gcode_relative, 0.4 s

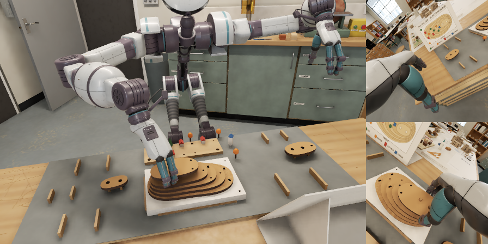R 914 -208 880, -10 8 -99, 96 26 -7, 71, tips 21 8 153, 30 103 155, 6 97 154. L 605 474 1041, 0 0 -100, -100 0 0, 119, tips 21 14 152, 30 -130 154, 6 -130 154. Base. Camera 1500 -213 1393, -85 10 -51, 15 99 -6

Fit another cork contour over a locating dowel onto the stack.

T1 G91 G1 X1.4 Y-0.6 Z-4.1 A0.0 B0.0 C0.2 S56.5
